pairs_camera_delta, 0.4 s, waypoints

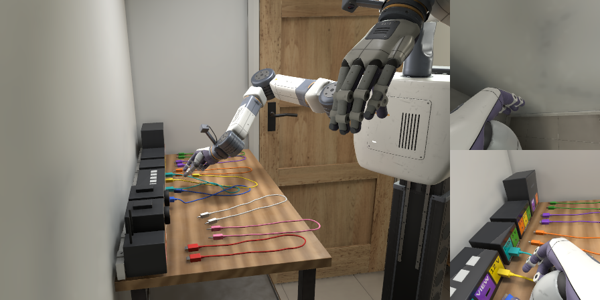R -143 77 1394, -70 71 10, -16 -28 95, 25, tips 15 19 124, 15 75 125, 7 44 74, -10 40 66, -21 39 59. L 202 -49 556, 3 96 29, 77 -20 61, 96, tips 15 12 123, 21 -106 124, 4 -106 125, -13 -107 122, -28 -104 102. Base. Camera 551, -2 -96 -29

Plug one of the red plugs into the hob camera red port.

R: position x=+31 y=+42 z=-146 rotation rx=+0.6 ry=+1.1 rz=-4.3 grip=-1 thumb thumb_x=+0 thumb_y=+0 thumb_z=+0 index index_x=+0 index_y=+0 index_z=+0 middle middle_x=+0 middle_y=-1 middle_z=-1 ring ring_x=+0 ring_y=+0 ring_z=-1 little little_x=+1 little_y=+0 little_z=-1 | L: position x=+0 y=+0 z=+0 | base forward=+0 left=+0 turn_left=+0.0
